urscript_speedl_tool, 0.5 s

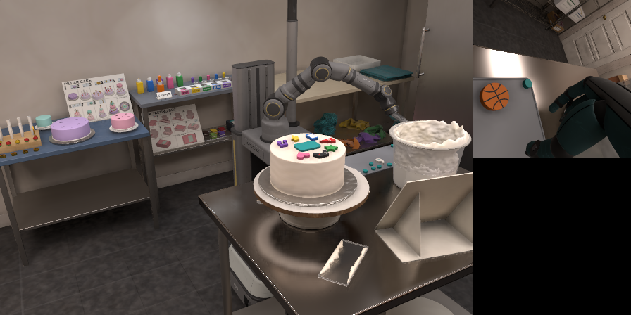R 703 803 1883, -11 98 -16, 84 1 -54, 30, tips 13 10 105, 13 69 105, 6 36 62. Base. Camera 895, -2 42 91, 100 4 0

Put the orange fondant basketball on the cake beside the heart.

speedl(in_tool([0.083, 0.032, 0.026, 0.00, 0.00, -0.02]), a=5)
rq_move(158)
set_thumb([0.000, 0.000, 0.000])
set_index([0.000, 0.000, 0.000])
set_middle([0.000, 0.000, 0.000])
set_base([0.000, 0.000, 0.000])
